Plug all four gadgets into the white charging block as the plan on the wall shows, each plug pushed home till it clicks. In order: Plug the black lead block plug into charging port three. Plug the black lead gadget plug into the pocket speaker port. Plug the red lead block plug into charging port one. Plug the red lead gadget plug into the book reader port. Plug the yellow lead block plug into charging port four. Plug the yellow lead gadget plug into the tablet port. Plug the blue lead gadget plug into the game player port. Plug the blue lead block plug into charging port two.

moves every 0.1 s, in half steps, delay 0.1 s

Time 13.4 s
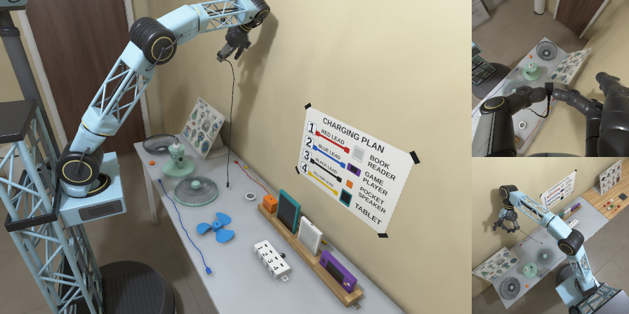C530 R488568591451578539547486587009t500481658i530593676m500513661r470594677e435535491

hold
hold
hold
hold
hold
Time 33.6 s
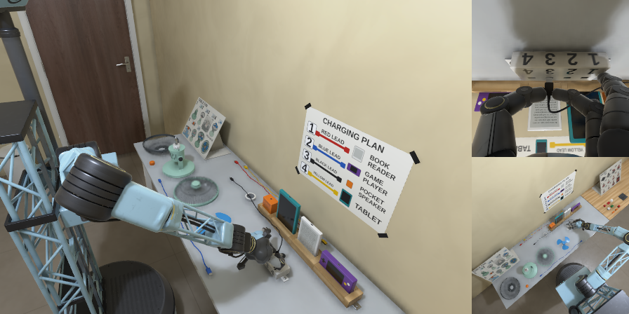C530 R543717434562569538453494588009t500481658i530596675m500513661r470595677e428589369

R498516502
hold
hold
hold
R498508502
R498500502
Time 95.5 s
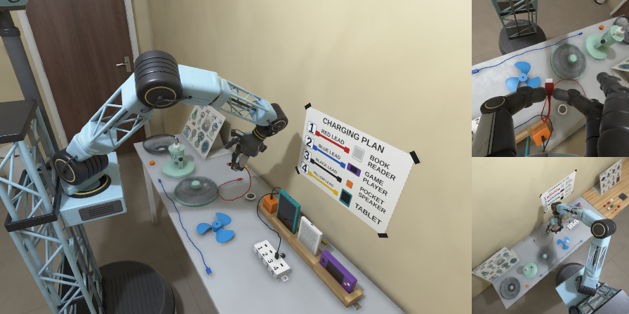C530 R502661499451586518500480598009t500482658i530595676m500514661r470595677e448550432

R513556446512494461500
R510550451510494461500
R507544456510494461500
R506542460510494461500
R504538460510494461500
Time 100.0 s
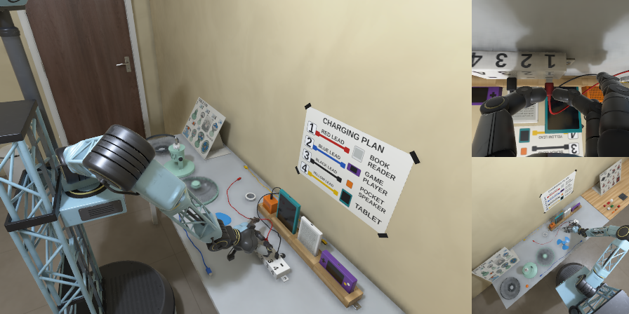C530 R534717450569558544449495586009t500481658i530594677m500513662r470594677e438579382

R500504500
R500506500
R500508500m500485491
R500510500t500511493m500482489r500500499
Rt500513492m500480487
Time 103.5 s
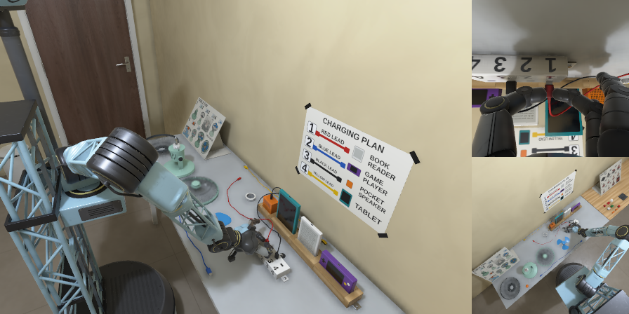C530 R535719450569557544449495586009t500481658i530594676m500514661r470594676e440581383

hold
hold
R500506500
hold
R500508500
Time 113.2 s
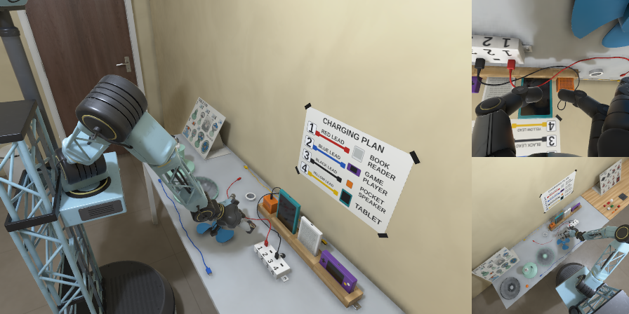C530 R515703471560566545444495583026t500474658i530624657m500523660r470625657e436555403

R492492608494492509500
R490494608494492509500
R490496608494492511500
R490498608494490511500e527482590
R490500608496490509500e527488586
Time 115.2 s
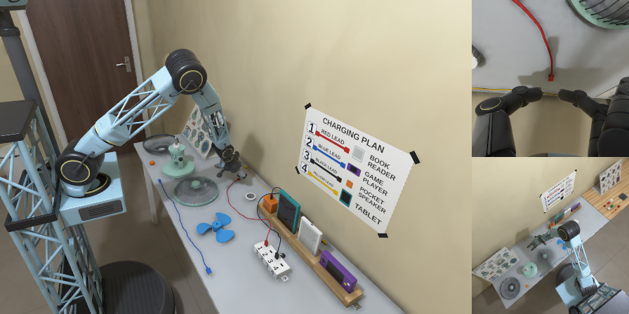C530 R506717569526585546427486566026t500474658i530624657m500523660r470625657e460558486

hold
R498500500
hold
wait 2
R507520515
R515542532500502500500
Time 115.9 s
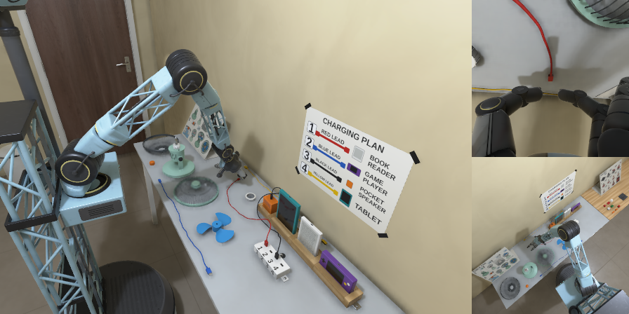C530 R507718570526585546426486566026t500474658i530624657m500523660r470625657e461559487

R519554539
R516550536500502500500
R511542522
R506532511
R500516502
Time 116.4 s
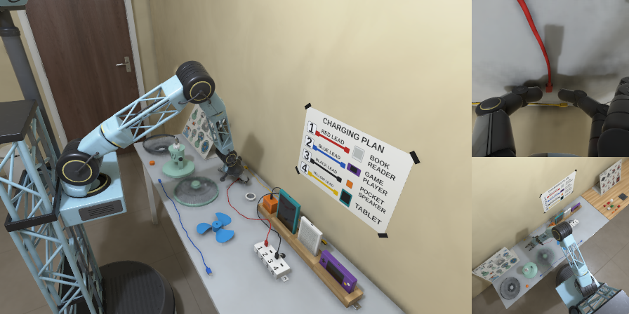C530 R511730578526585546427486567025t500475657i530624657m500523660r470625657e466570497

R498508500
hold
Rt500498502
hold
hold
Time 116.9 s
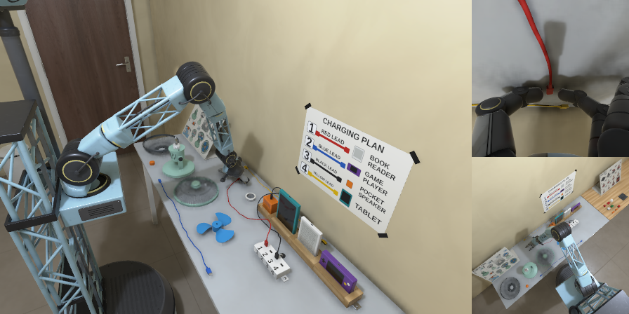C530 R511730578527585546427487567025t500475656i530624657m500523660r470625657e466570498

Rt500502502m500497500
R496506499t500504502m500495500
Rm500495500
R494506501t500503501m500495500
Rt500502501m500495500
Rt500502501m500495500
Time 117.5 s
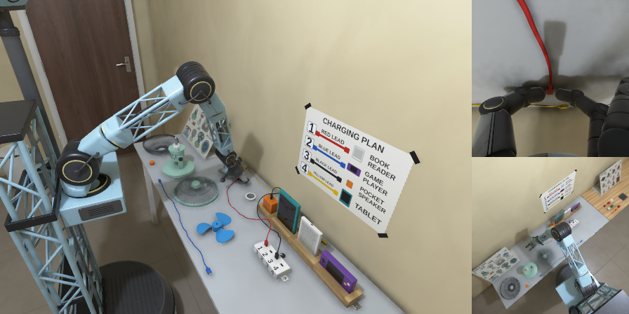C530 R510730577527585546427487567015t500479657i530624657m500517660r470625657e465570498

R496506501t500502501m500495500
Rt500503501m500495500
Rt500503501m500495500
Rt500499500m500499499
Rt500501499i500499501m500495497r500498502
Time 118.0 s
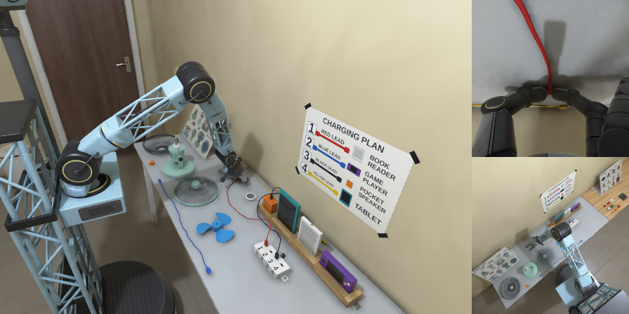C530 R510730577526585546427486567008t500481657i530624657m500512660r470625657e465570498

R498502500i500498502r500495504
R498496500t500503500i500497503r500494505
R498488500
R498482500i500498502m500495498r500497503
R500476500t500504498i500498502m500494497r500496503
R500474500t500505498i500496503r500494504
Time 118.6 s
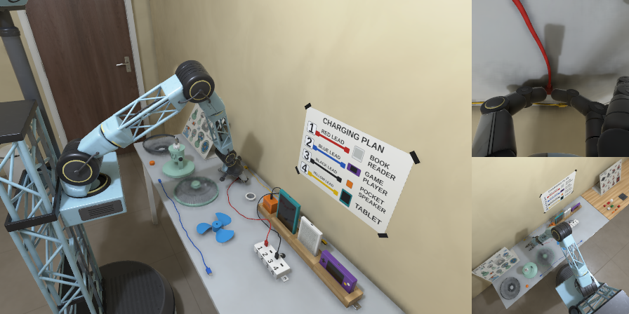C530 R510728578526585546427486567006t500481658i530621660m500511660r470618662e464567497

R500470500i500496503m500493497r500494504
R500470500t500506497i500496503m500492496r500493505
R500476500t500506497i500493505m500491496r500493504
R500484500t500507497i500493505m500490495r500493504
R502490500t500507496i500493505m500489494r500494504
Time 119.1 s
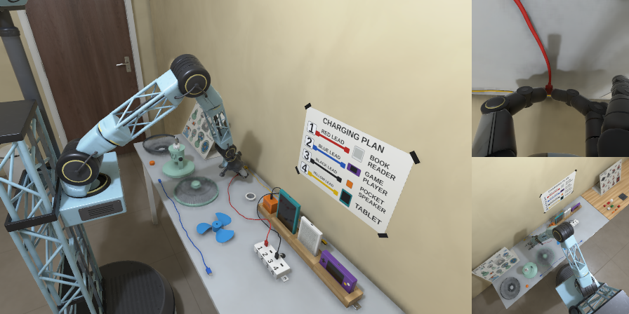C530 R510721578526585546427486567006t500482658i530613666m500511660r470607670e461563495

Rt500508496i500494504m500488494r500495503
Rt500509495i500495503m500487493r500494503
Ri500496502r500495503
R497498497500502500500i500495503m500486492r500495502
R493488487503510503500i500495503r500496502
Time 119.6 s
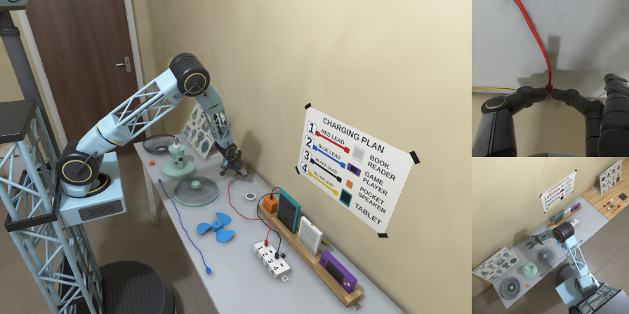C530 R510720578526585546428486567006t500482658i530605672m500511661r470599674e461562495

R488474474505518505500
R483462461508526509500t500510494i500497501m500485491r500498501
R480456453510530510500t500512493m500483490
R477454450510532510500i500499500m500482489r500500499
R477452450510534510500t500513493i500498500m500481489r500502499e469456451
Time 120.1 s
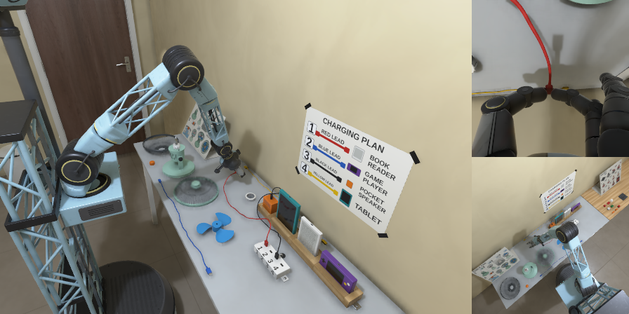C530 R506711568531584546445476580006t500482658i530599674m500511661r470595676e454552486

R479454451513534512500t500513492i500500499m500480488r500504498e472460445
R483458448513532512500i500502499r500505498e472464445
R485460448513532512500t500514491i500504499m500479486e472468445
R487460450514532509500m500478486r500503499e472470445
R491462449514532509500t500515490m500478485e473472442
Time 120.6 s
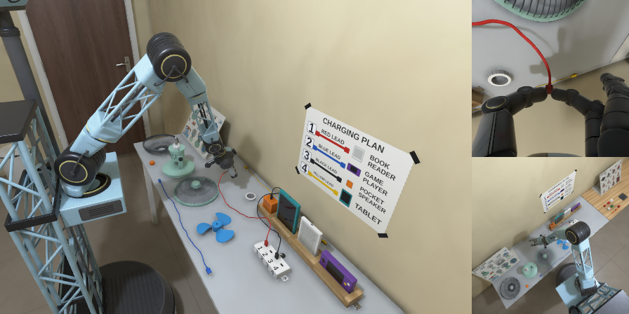C530 R501699554537582545476462589005t500482658i530601673m500511661r470600674e447542472

R491464449515532511500e475476440
R494466450515532511500t500516490i500499500m500476484r500499501
R497468449517530511500
R499472449517530511500t500516489i500498501m500475483r500497501
R503472446517532511500
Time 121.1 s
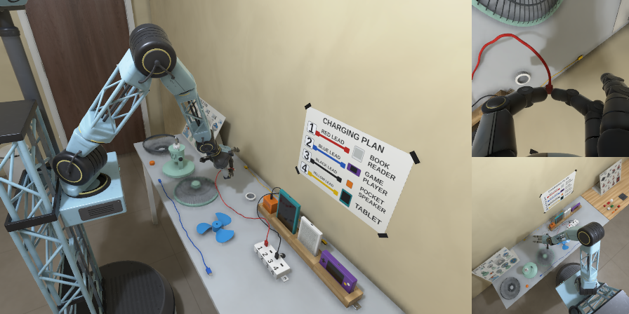C530 R500690540542579544507449585005t500483659i530601674m500511661r470601674e440536455

R503474448516532509500t500517488i500497501m500474482
R505476448518530508500t500518488i500497501m500473481r500498501
R509480447519530510500
R511480447519530510500t500518487i500498501m500472480r500497501
R514482450518530508500
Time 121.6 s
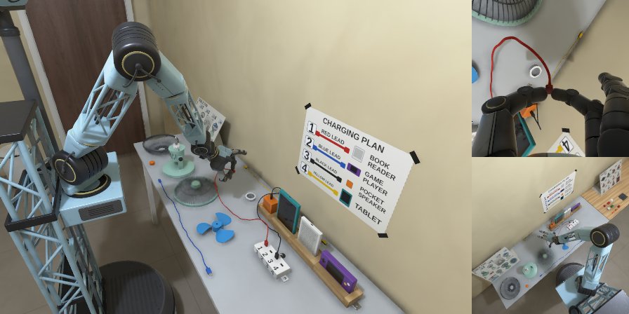C530 R501683526548576543536438570005t500483659i530597675m500511661r470597675e433535439

R515484448520530508500
R519488445521530510500
R521488444521530510500e486520425
R524490448520530508500e486524425
R524490448522528508500e485526428
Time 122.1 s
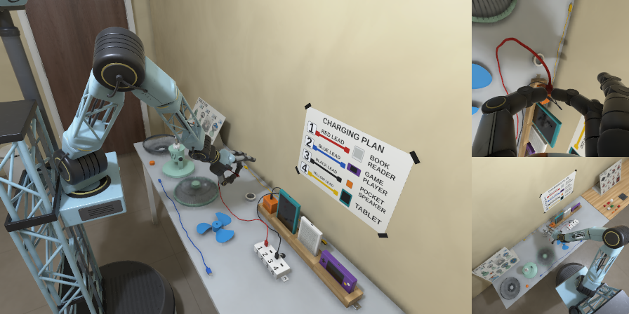C530 R506679512554573542559432544005t500482659i530596676m500511661r470595676e429538421

R524492448522528510500e485526430
R526492448522528510500
R526494448522528508500
R526494449522528508500
R528494449522528508500t500517488i500498501m500475483r500499501
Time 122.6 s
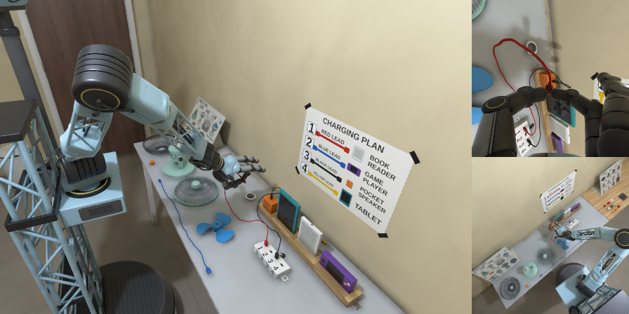C530 R513677497559569541572432511005t500482659i530596676m500511661r470595676e425545403

R530496449524528507500t500519487m500472481
R532496448524528509500
R532496450524526509500
R533498452524526507500
R534500450526526507500e484554436
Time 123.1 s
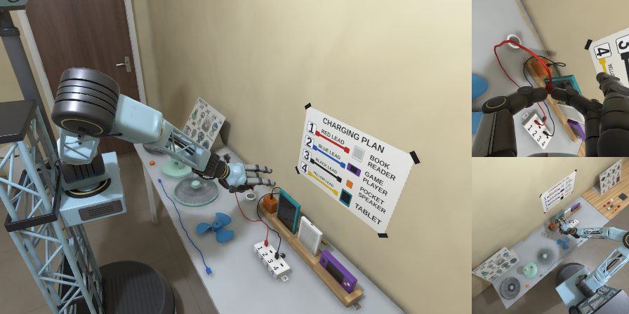C530 R522676484564565541576439478005t500483659i530594677m500511662r470594676e421555388

R534500450526526507500e485556438
R537500451526526507500e486554444
R537502453526526507500e489554449
R539504453526524507500e490556451
R539504451526524507500e488554453
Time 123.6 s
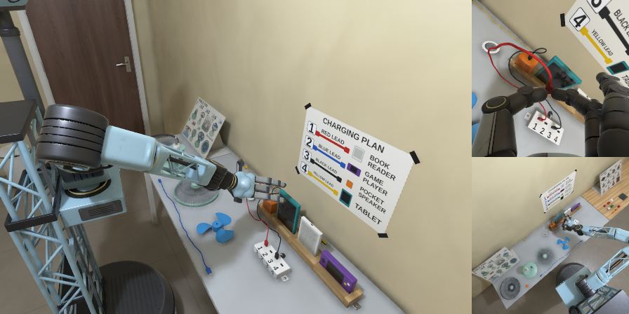C530 R532676471569561539571455446005t500483659i530594677m500511662r470594676e418569374

R541504450528524506500e491556457
R541504452528524508500e491558459
R541504452528524508500
R543504454528524506500
R550506455528524506500
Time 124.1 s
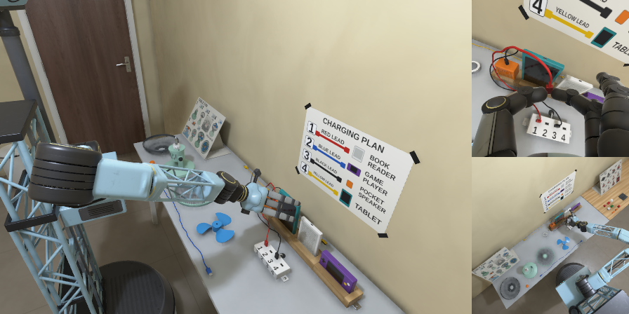C530 R543677457573556539559477422005t500483659i530594677m500511662r470594676e416583365

R563508458528522506500
R578508465526520505500
R591510485517512503500
R594512500506506501500
R587512504
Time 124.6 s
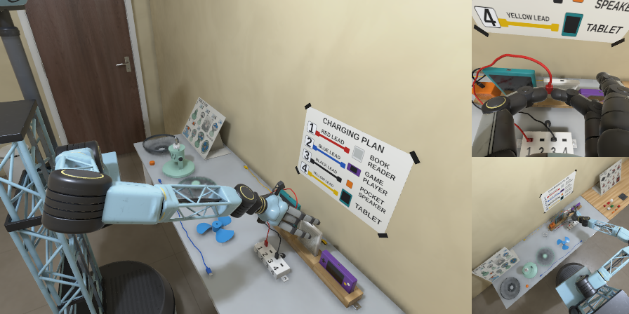C530 R564679449576552538546498411005t500483659i530594677m500511662r470594676e427593366

R571512497
R552510493
R536508494
R518504496t500517487m500474482
Rt500514490i500497501m500479486r500497501
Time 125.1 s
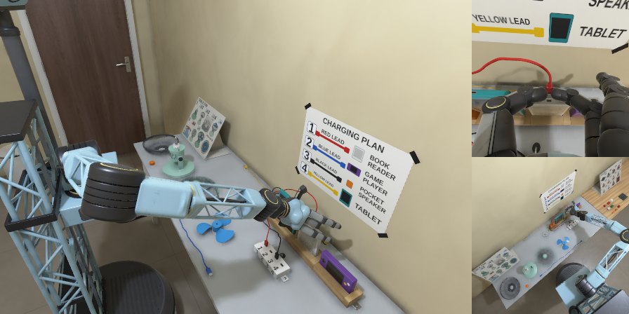C530 R579682448577552538545498411005t500483659i530594677m500511662r470594676e436594373

Rt500511492i500495502m500484490r500495502
Rt500510493i500498501m500486492r500497501
R500500500i500501500r500501500
Ri500503499
hold
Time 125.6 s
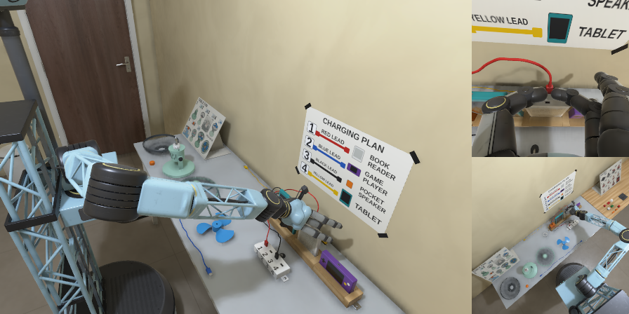C530 R579682448577552537545497411005t500483658i530592678m500511662r470592677e436594373

Rr500501499
hold
hold
R496504499
R491508498
R491510496498500498500
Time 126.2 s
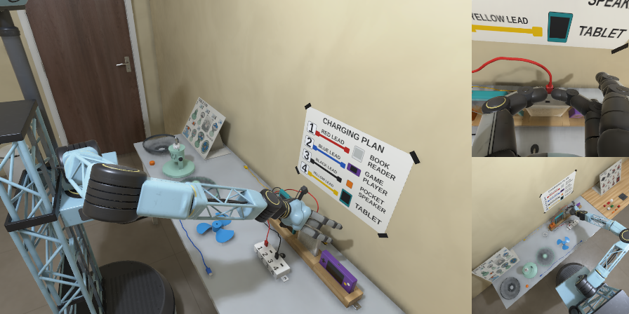C530 R578683448577552537545497411005t500483658i530593677m500511662r470593676e436595372

R491510498
R491510498498498498500
R491510496
R493508497
R498506500
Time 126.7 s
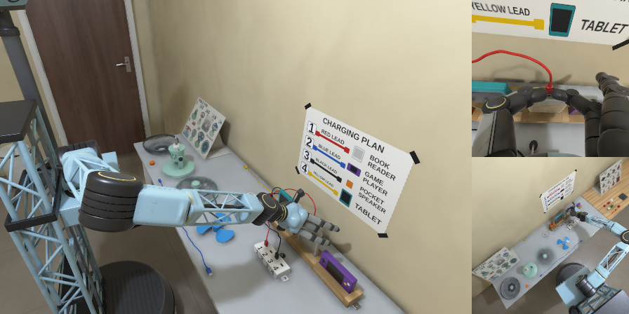C530 R576686447577552537546495411005t500483658i530593677m500511662r470594676e434598369

R500506502
R502506502
R502504500
R500504500
R500504500
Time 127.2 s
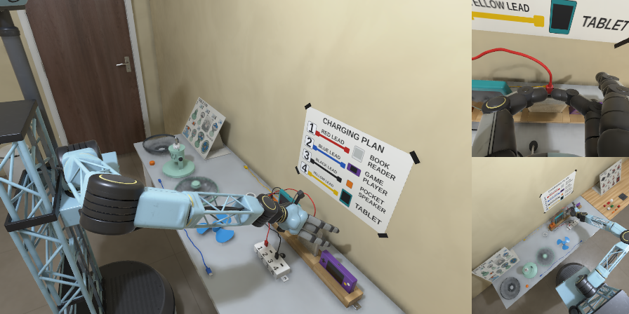C530 R577687447577552537546495411005t500483658i530593677m500511662r470594676e435600369

R500506500
hold
R500504500
Rt500509494i500501499m500486491r500501500
Rt500510494m500484490
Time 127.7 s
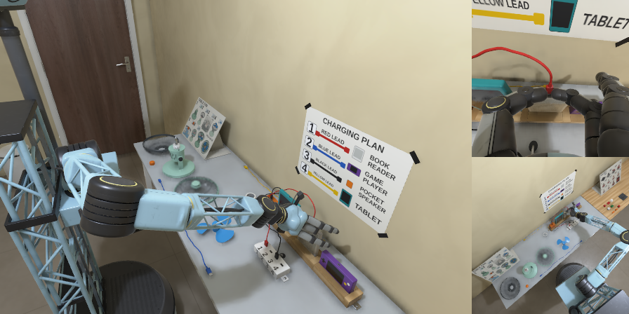C530 R577688447577552537546495411005t500483658i530594677m500511662r470594676e435601369

Rt500512493m500481488
Rt500513491m500479485
Rt500515490m500476483
Rt500517489m500474481
Rt500518488m500472479
R500504500
hold
R500506500
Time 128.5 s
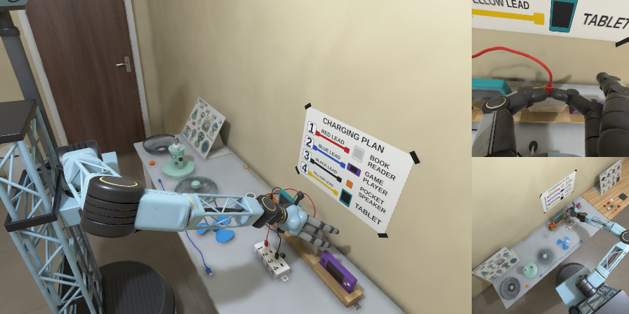C530 R577688448577552537546495411005t500483658i530594676m500511662r470595676e435601369

hold
R500506500
R500508500
hold
R500510500
hold
R500512500
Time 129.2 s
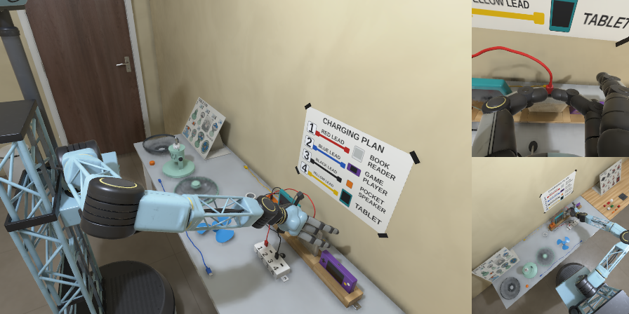C530 R577689447577551537546495411005t500483658i530594676m500512662r470595676e435602369

hold
R500512500
hold
R500514500
hold
R500514502
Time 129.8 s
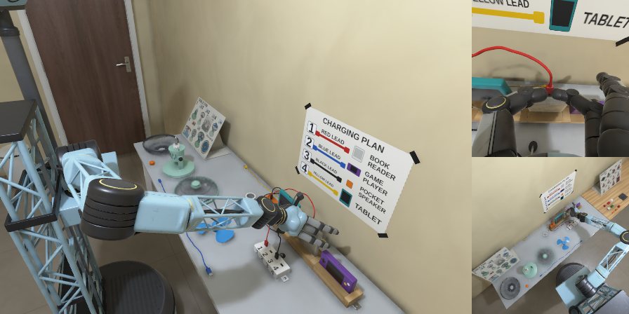C530 R577689447577551537546495411005t500483658i530594676m500512662r470595676e435603368

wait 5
R500514502
hold
hold
R502516502
hold
Rt500517489m500471478
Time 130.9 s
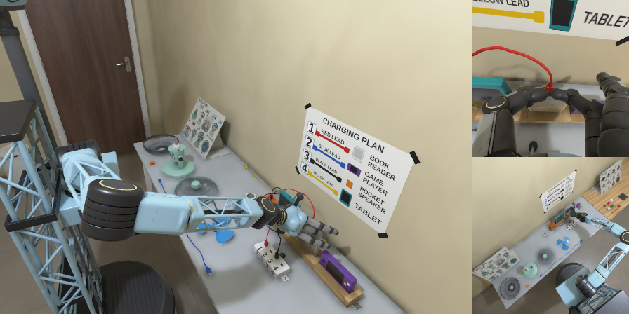C530 R577690447577551537546495411005t500483658i530594676m500512662r470595676e435603368

R500514500
hold
hold
hold
R502508502
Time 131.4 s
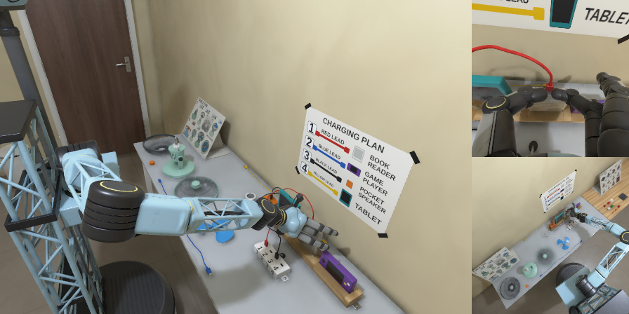C530 R576691447577551537546495411005t500483658i530594676m500512662r470595676e435604368

hold
hold
hold
hold
hold
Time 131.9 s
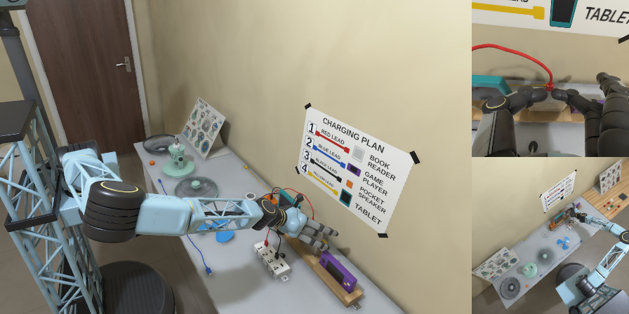C530 R577691448577551537546495411005t500483658i530594676m500511662r470595676e435604368

hold
hold
hold
hold
hold
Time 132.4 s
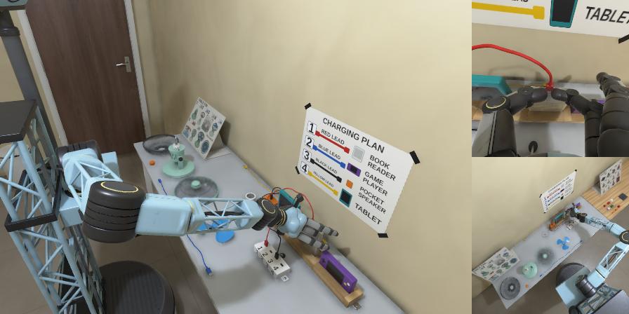C530 R577691448577552537546495411005t500483658i530594676m500511662r470595676e435604368

hold
R500506500
hold
hold
hold
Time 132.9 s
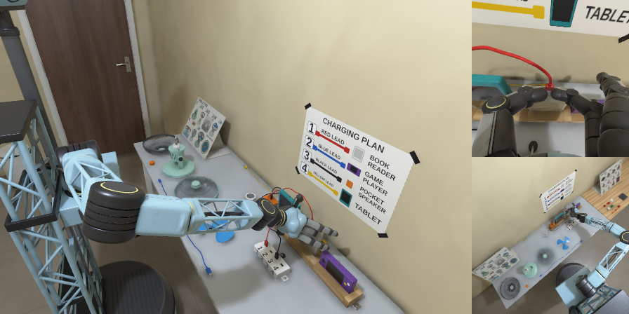C530 R577691447577551537546495411004t500483658i530594676m500511662r470595676e435604368

R500508500
hold
hold
R502510502
hold
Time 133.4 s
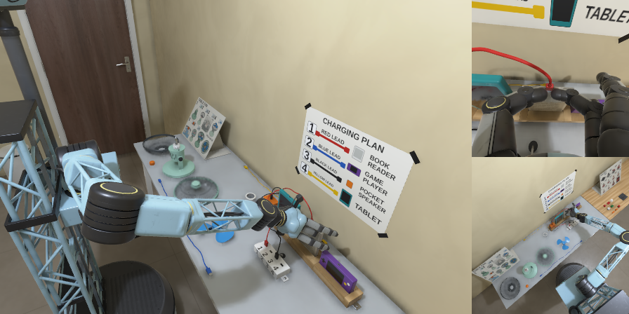C530 R576691447577551537546495411005t500483658i530594676m500511662r470595676e435605368

hold
hold
R502508502
R502508502
R502508502
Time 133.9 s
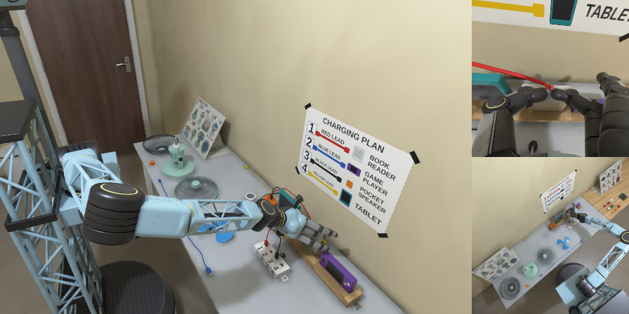C530 R576692447577551537546495411005t500483658i530594676m500511661r470595676e435605368

hold
hold
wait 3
R502508502
hold
hold
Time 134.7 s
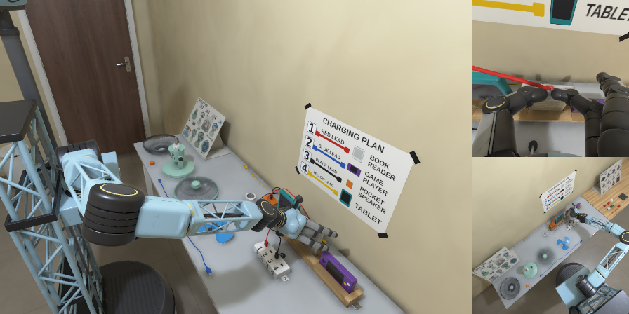C530 R576692447577551537546495411005t500483658i530594676m500511661r470595676e435606367

R502510502
hold
R505512503t500518488m500472480
R505510503
hold
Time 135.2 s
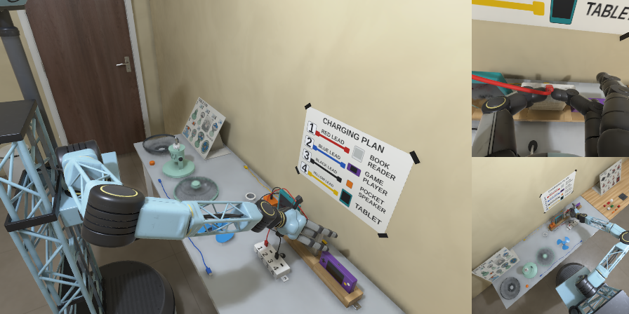C530 R576692447577551537546495411005t500483658i530594676m500511662r470595676e435606367

R505510503
hold
R505512503
hold
R505512503
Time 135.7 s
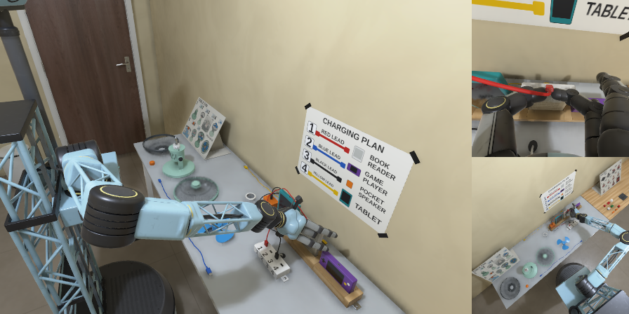C530 R576693447577551537546495411005t500483658i530594676m500511662r470595676e435607367

R505510503
hold
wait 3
R503504503
R502502502
R502498502
